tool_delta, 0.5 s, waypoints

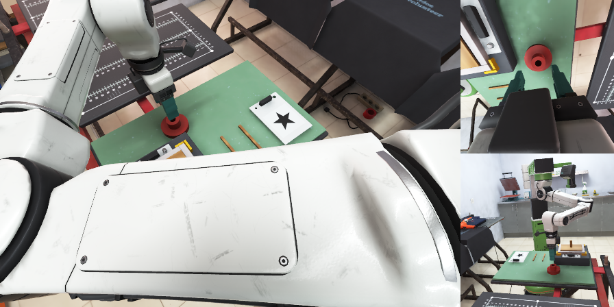R -163 418 350, 1 100 -1, -60 1 80, 58. Base. Head -56 63. Camera 537, 0 89 45, 100 0 0

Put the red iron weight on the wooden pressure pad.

R497502559499500500500 B500500500
